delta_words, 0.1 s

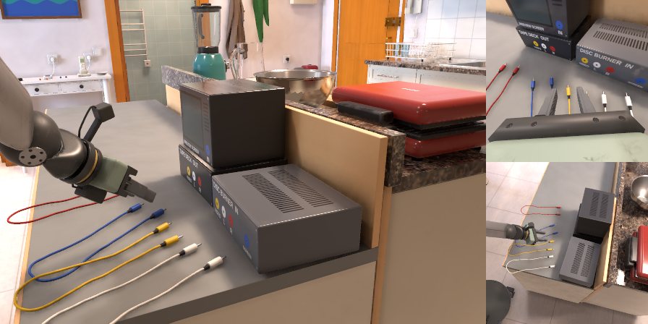R -193 273 670, 44 63 64, 82 0 -57, 38. Base. Camera 370, -1 31 95, 100 2 0

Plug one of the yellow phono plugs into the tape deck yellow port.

R right 2 down 6 away 3
